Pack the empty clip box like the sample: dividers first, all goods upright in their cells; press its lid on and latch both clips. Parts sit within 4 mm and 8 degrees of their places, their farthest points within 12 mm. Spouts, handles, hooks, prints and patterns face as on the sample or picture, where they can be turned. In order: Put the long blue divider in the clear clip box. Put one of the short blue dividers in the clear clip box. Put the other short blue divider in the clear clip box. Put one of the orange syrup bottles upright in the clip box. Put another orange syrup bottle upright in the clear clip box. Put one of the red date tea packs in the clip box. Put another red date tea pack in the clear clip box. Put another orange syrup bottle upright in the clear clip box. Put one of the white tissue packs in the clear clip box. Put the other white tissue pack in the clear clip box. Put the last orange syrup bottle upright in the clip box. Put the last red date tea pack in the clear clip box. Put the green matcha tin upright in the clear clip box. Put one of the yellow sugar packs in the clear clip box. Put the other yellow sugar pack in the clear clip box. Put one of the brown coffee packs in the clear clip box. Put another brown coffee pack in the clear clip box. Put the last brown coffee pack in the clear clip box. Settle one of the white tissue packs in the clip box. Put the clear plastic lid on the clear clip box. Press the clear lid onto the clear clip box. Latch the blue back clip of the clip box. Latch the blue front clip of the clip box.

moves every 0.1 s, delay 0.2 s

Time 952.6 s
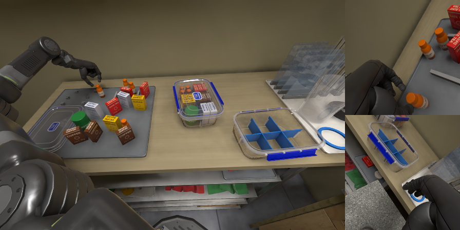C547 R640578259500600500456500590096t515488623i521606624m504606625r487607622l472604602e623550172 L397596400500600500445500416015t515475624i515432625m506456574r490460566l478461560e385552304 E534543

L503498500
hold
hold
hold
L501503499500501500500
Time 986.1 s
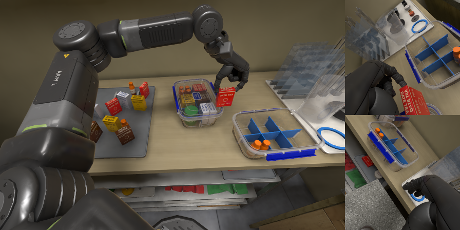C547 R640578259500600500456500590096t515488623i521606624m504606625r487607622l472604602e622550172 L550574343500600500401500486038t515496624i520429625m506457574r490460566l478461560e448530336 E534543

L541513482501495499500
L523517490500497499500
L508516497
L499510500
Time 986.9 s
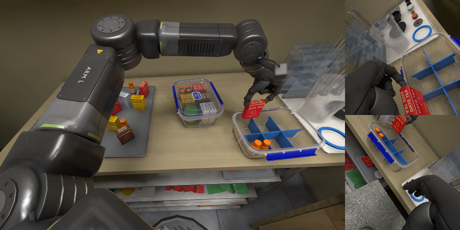C547 R639578259500600500456500590096t515488623i521606624m504606625r487607622l472604602e622550171 L567581336500600500402500479038t515496624i520429624m506457574r490460566l478461560e464530335 E534543

hold
L497499500
L497499501
hold
L498499500
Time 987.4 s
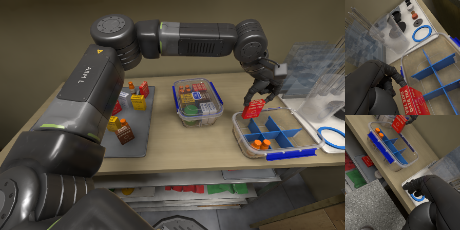C547 R640578259500600500456500590096t515488623i521606624m504606625r487607622l472604602e622550172 L567581336500600500402500479038t515496624i520429624m506457574r490460566l478461560e464530335 E534543

hold
hold
hold
L499500499500501501500
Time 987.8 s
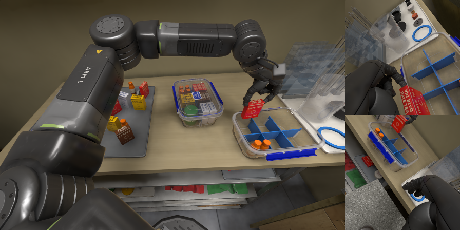C547 R640578259500600500456500590096t515488623i521606624m504606625r487607622l472604602e622550172 L566581336500600500402500479038t515496624i520429624m506457574r490460566l478461560e464530335 E534543

L499501499499502502500
L499502499499502503500
L499501499499502503500
L499501499500502502500
L499503499500502501500
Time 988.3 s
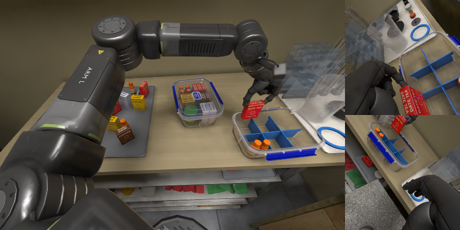C547 R640578259500600500456500590096t515488623i521606624m504606625r487607622l472604602e622550172 L566582336497600499402497481038t515496624i520429625m506457574r490460566l478461560e465531335 E534543

L499506499500501501500
L499512500499501501500
L499517500e503506501
L499524500e503507501
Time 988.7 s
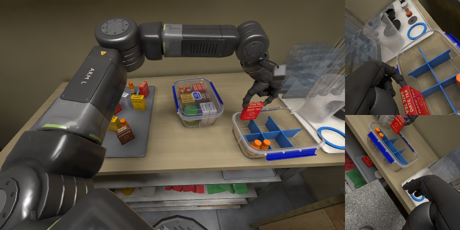C547 R640578259500600500456500590096t515488623i521606624m504606625r487607622l472604602e622550172 L567583336495600499402495483038t515496624i520429625m506457574r490460566l478461560e466532335 E534543

L499527499
L498528499
L498528499
L499521501
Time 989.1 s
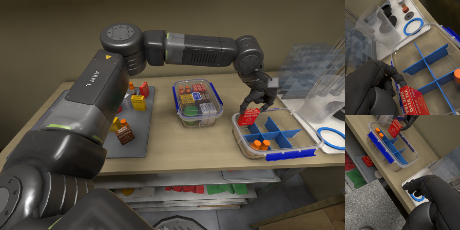C547 R640579259500600500456500590096t515488623i521606624m504606625r487607622l472604602e622550172 L567594336495600498402494484038t515496624i520429624m506457574r490460566l478461560e467537336 E534543

L499515500
L499507500
hold
hold
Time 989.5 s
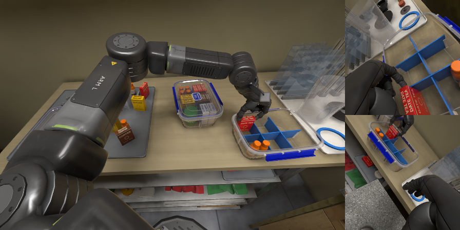C547 R640579259500600500456500590096t515488623i521606624m504606625r487607622l472604602e622550172 L567602336495600498402494484038t515496624i520429624m506457574r490460566l478461560e468540337 E534543

hold
L498499500t500498500i500499500
L499500500t500501500i500501500
Li500499500
Lt500502500i500499500
L498499500t500502500i500498500
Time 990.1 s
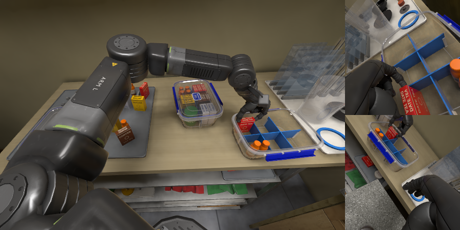C547 R640579259500600500456500590096t515488623i521606624m504606625r487607622l472604602e622550172 L567602336495600498402494484040t515497624i520428625m506457574r490460566l478461560e468540337 E534543

L498497500t500502500i500498500
L498491500t500502500
L498483500t500503500
L496471501501499500500t500502500
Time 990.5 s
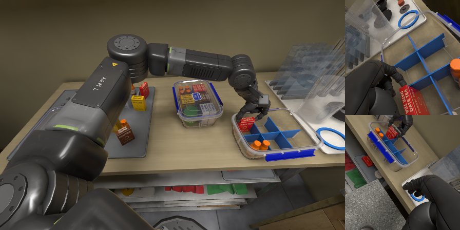C547 R640579259500600500456500590096t515488623i521606624m504606625r487607622l472604602e622550172 L567602336494600498402494484042t515498624i520426625m506457574r490460566l478461560e467540337 E534543

L491464503500498500500t500501500e493481498
L475469512500493499500t500497500i498492501e476481500
L458482522500488499500t500495500i497490501
L446493529501485499500t500493500i496491500
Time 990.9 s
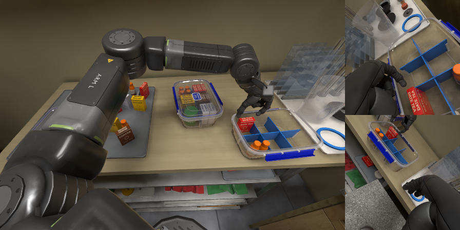C547 R640579259500600500456500590096t515488623i521606624m504606625r487607622l472604602e622550172 L565591337495600499402495482045t515501624i520426625m506457574r490460566l478461560e463534336 E534543

L443497530500484500500t500494500
L443497530500484500500i498498500e451498497
L444497530500484500500e451498494
L445498529501484499500
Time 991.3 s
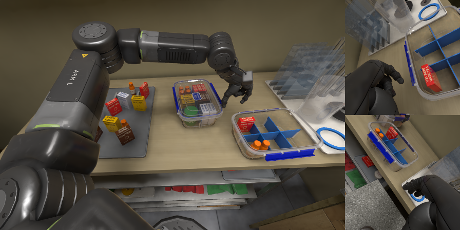C547 R640579259500600500456500590096t515488623i521606624m504606625r487607622l472604602e623550172 L546589348496600498407496463043t515494624i516415625m506457574r490460566l478461560e444533337 E534543

L444498530501484499500
L443498530500484500500
L444499530500484500500e458507487
L444499530501484500500e462507486
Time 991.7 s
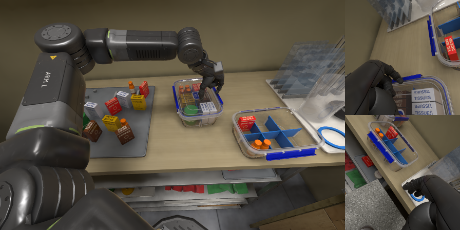C547 R640578259500600500456500590096t515488623i521606624m504606625r487607622l472604602e622550172 L526587359498600499417497445042t515493624i515415626m506457574r490460566l478461560e426534333 E534543

L445499529501484500500e462507484
L444499529501484500500e466508484
L445500529500484500500
L444500530500484500500
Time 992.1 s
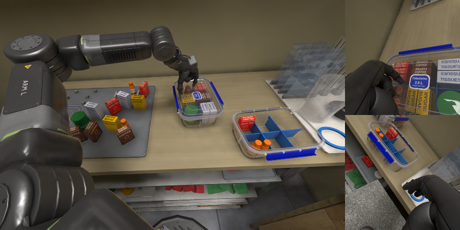C547 R640578259500600500456500590096t515488623i521606624m504606625r487607622l472604602e623550172 L505587370498600499430498428042t515493624i515415626m506457574r490460566l478461560e412537328 E534543

L444501530501484500500
L445501530501484500500
L445501530501484500500
L446501529501485500500
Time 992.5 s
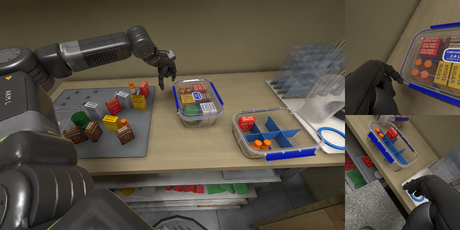C547 R640578259500600500456500590096t515488623i521606624m504606625r487607622l472604602e623550172 L485588382499600499447499416042t515493624i515415626m506457574r490460566l478461560e402542322 E534543

L447502528501485500500
L454508524501487500500
L464513519501489500500
L478517512501493500500
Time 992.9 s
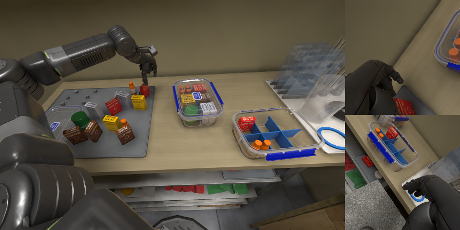C547 R640578259500600500456500590096t515488623i521606624m504606625r487607622l472604602e623550172 L465589393500600500465500406042t515493624i515415626m506457574r490460566l478461560e397545318 E534543

L491516505
L499510500
L500504499
hold
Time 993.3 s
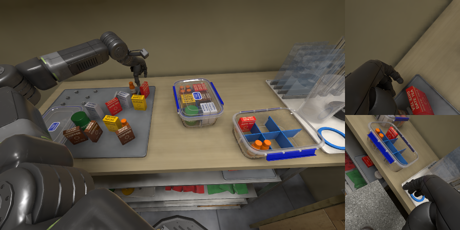C547 R640578259500600500456500590096t515488623i521606624m504606625r487607622l472604602e623550172 L457595397500600500472500404042t515493624i515415626m506457574r490460566l478461560e395547317 E534543

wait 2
Le501497501
L501499499
L502499499
hold
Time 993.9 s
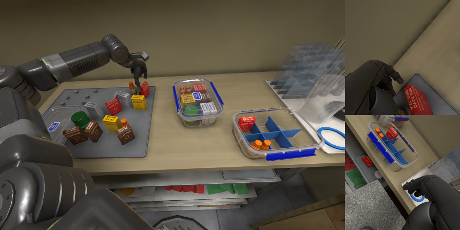C547 R640578259500600500456500590096t515488623i521606624m504606625r487607622l472604602e623550172 L457596397500600500472500404042t515493624i515415626m506457574r490460566l478461560e395547317 E534543

hold
hold
L500503500
L500508500
L499512500
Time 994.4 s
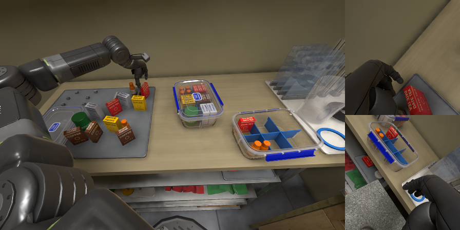C547 R640579260500600500456500590096t515488623i521606624m504606625r487607622l472604602e623550172 L458597397500600500472500404042t515493624i515415626m506457574r490460566l478461560e396547317 E534543

L499511500
L499506500
L500502499
hold
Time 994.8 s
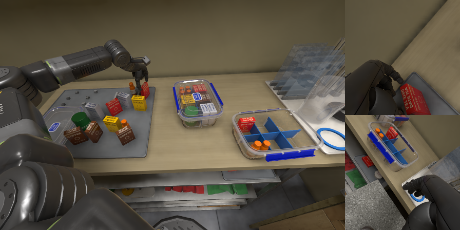C547 R640579260500600500456500590096t515488623i521606624m504606625r487607622l472604602e623550172 L458601398500600500472500404042t515493624i515415626m506457574r490460566l478461560e396548317 E534543

hold
hold
Li503508500
hold
Li503508500
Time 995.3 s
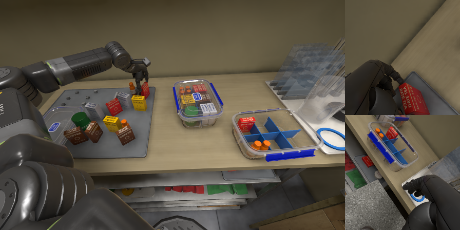C547 R640579260500600500456500590096t515488623i521606624m504606625r487607622l472604602e623550172 L458601397500600500472500404042t515493624i516415626m506457574r490460566l478461560e396548317 E534543

Li503507500
hold
Li502508499
Li502508499
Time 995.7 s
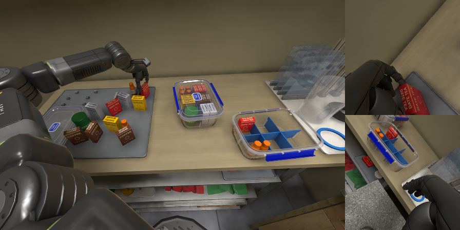C547 R640579260500600500456500590096t515488623i521606624m504606625r487607622l472604602e623550172 L458601397500600500472500404038t515493624i520424626m506457574r490460566l478461560e396548317 E534543

Li501508498
Li501507499
Li499506499
Li498504500
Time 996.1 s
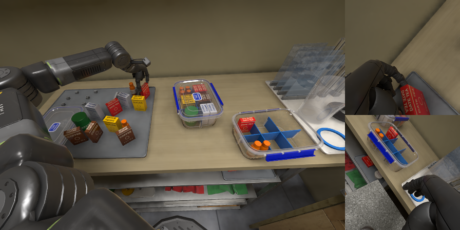C547 R640579260500600500456500590096t515488623i521606624m504606625r487607622l472604602e623550172 L458601397500600500472500404038t514496624i522429625m506457574r490460566l478461560e396548317 E534543

hold
hold
L500492500
L500484500
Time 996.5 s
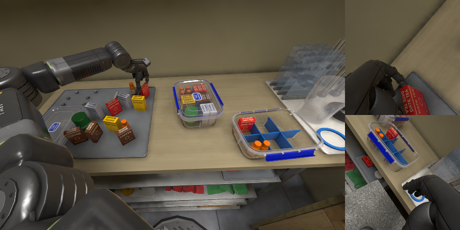C547 R640579260500600500456500590096t515488623i521606624m504606625r487607622l472604602e623550172 L458601397500600500472500404038t514496624i521429626m506457574r490460566l478461560e396548317 E534543

L500470500
L500460499
L500450499
Re501500500 L503449497500501500500e504487502
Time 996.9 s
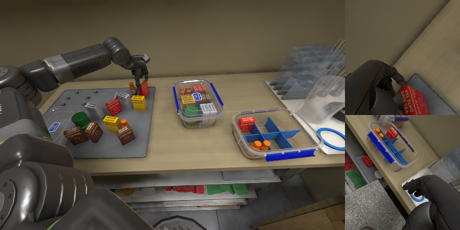C547 R640579259500600500456500590096t515488623i521606624m504606625r487607622l472604602e623550172 L458594398500600500472500404038t514496624i521429626m506457574r490460566l478461560e396547317 E534543

L518457489499505500500e507485504
L535468479500510500500
L551482469500514500500
L559490464500516500500
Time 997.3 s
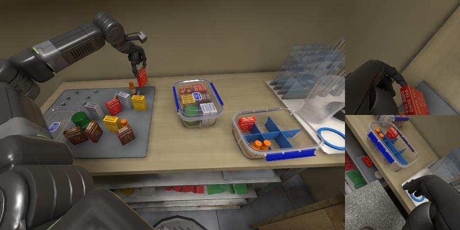C547 R640578259500600500456500590096t515488623i521606624m504606625r487607622l472604602e623549172 L461577395500600500469500405038t514496624i521429626m506457574r490460566l478461560e398541318 E534543

L562496462499517500500
L563497461500518500500e521486513
L562498462500518500500e523484513
L563498461500518500500e529483515
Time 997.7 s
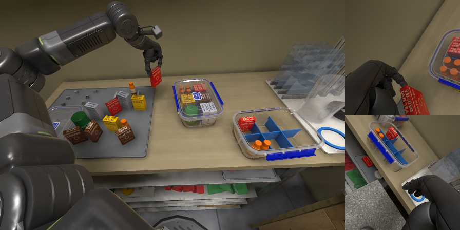C547 R640578259500600500456500590096t515488623i521606624m504606625r487607622l472604602e623549172 L483573382500600500450500414038t514496624i521429626m506457574r490460566l478461560e404538323 E534543

L562498462500518500500e532486516
L562499462500518499500e536487516
L562499462499518499500e538487515
L562500462499517499500e544488515
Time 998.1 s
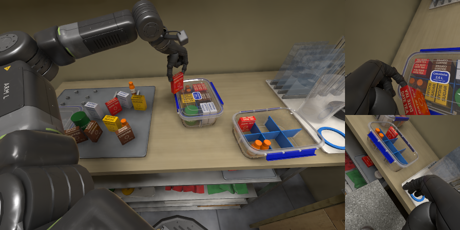C547 R640578259500600500456500590096t515488623i521606624m504606625r487607622l472604602e623549172 L506572368499600501431500428038t514496624i521429626m506457574r490460566l478461560e416532328 E534543

L562499463500517500500e547488513
L561500462500517500500e550489511
L562500462500518499500e552492509
L561501462500518499500e554496507
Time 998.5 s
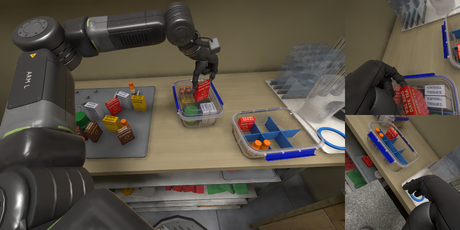C547 R640578259500600500456500590096t515488623i521606624m504606625r487607622l472604602e623549172 L530573353500600500416500445038t514496624i521429626m506457574r490460566l478461560e433527333 E534543

L560501462500517499500e555498504
L558502463500517499500e555500501
L550507468500514499500e548503499
L538514477500511500500e537508499
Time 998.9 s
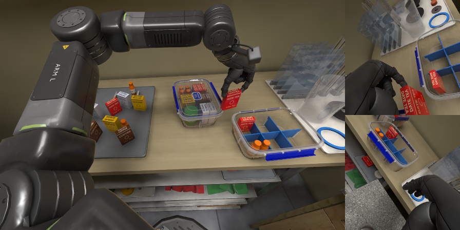C547 R640578259500600500456500590096t515488623i521606624m504606625r487607622l472604602e622549172 L553574339500600500406500466038t514496624i521429626m506457574r490460566l478461560e454526335 E534543

L521517486500506499500e523509500
L507516494500503499500e510508501
L499510499
L498504501
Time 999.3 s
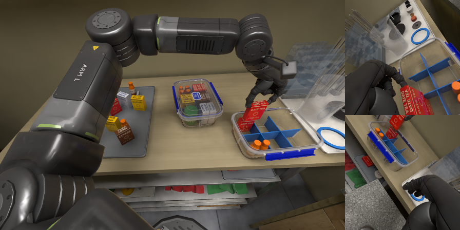C547 R639578259500600500456500590096t515488623i521606624m504606625r487607622l472604602e622549172 L567579331500600500402500478038t514496624i521429626m506457574r490460566l478461560e464528335 E534543

hold
L499499500
hold
hold
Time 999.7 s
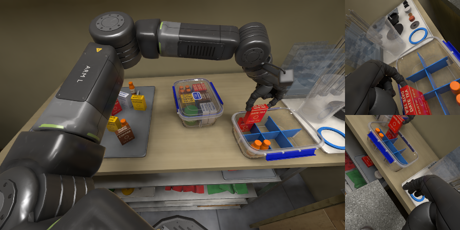C547 R640578259500600500456500590096t515488623i521606624m504606625r487607622l472604602e622549171 L567581331500600500402500479038t514496624i521429626m506457574r490460566l478461560e464529335 E534543

hold
L497498500
hold
L497499500
